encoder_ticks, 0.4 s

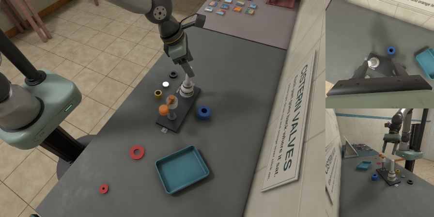R joints -47 31 -10 89 -1 34 13, 554 406 217, 40 21 -89, 46 -89 0, 69. Torso joints 526. Camera 712 -33 646, -30 46 -83, 87 49 -4
1512,2401,1937,3064,2039,2436,2199,69,526

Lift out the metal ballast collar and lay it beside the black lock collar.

1219,2447,1687,3273,1942,2115,2486,69,526
